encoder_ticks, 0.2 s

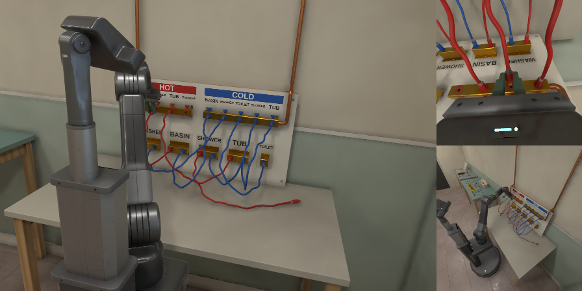R joints -30 41 45 -16 69 33, 726 253 1136, 50 0 -87, 0 100 0, 16. Torso joints 397. Base. Camera -701 -380 1531, 92 19 -34, 23 -97 6
1702,2513,2556,1869,2830,2418,16,397,0,0,2048

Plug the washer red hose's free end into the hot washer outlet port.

1700,2508,2585,1866,2807,2427,0,397,0,0,2048
